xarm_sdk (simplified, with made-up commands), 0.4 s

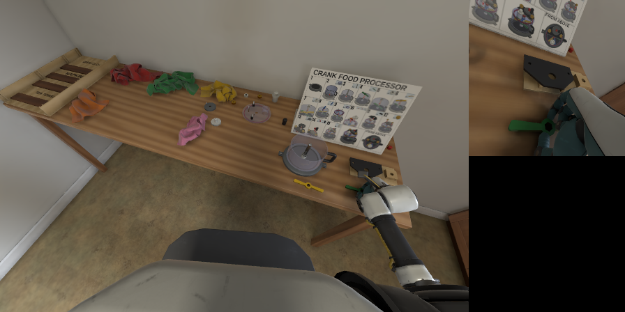R 388 -495 -4, 9 11 -99, 75 -66 -1, 11, tips 18 28 106, 18 64 108, 6 44 70, -10 40 62, -21 40 56. Base. Head 4 56. Camera 61 -1 687, 56 4 -83, 7 -100 0
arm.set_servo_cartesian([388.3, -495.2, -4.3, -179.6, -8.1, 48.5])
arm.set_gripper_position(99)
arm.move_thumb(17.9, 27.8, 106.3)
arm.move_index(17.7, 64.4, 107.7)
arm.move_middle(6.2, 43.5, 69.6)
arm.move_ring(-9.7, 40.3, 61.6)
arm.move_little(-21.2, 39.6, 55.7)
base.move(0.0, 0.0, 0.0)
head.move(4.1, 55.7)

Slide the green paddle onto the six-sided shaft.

arm.set_servo_cartesian([391.7, -489.9, 16.3, -179.6, -8.1, 48.5])
arm.set_gripper_position(0)
arm.move_thumb(18.0, 31.0, 104.4)
arm.move_index(18.5, 59.3, 105.8)
arm.move_middle(6.2, 43.5, 64.7)
arm.move_ring(-9.7, 41.2, 58.0)
arm.move_little(-21.3, 40.9, 52.5)
base.move(-0.2, 0.0, 0.0)
